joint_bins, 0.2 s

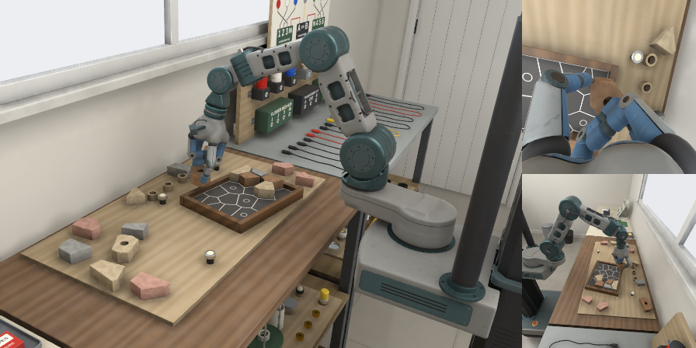R joints 9 -10 24 97 -14 49 54, 666 39 110, 16 16 -97, 74 -67 1, 76, tips 0 -49 158, -23 0 97, 0 47 158, 15 0 130. Torso joints 565. Base. Camera -81 1128 719, 41 -81 -42, -88 -48 6

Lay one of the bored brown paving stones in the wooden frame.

147 128 121 141 116 130 83 98 128 128 128 128 128 128 128 128 128 128 128 128 128 128 128 128
